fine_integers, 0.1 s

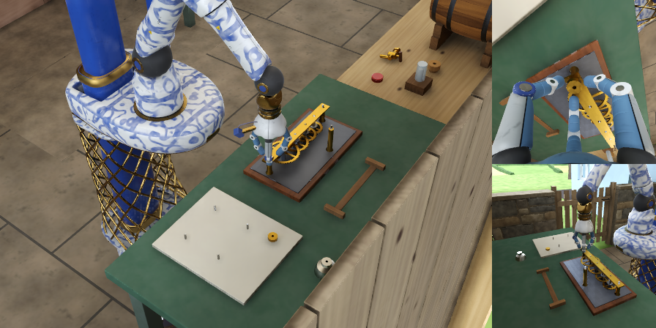R 448 23 910, 0 0 -100, -52 86 0, 35, tips 0 -26 146, 22 13 147, -22 13 147. Base. Camera 1177 -971 2094, -45 55 -70, 79 61 -4
44763,2307,91007,-8415,30260,42,3535,0,-2554,14624,2223,1329,14657,-2215,1280,14659,0,0,0

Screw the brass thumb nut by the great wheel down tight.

44696,2272,90937,-14855,27681,40,3526,0,-2563,14623,2195,1379,14654,-2222,1290,14654,8,-15,-3
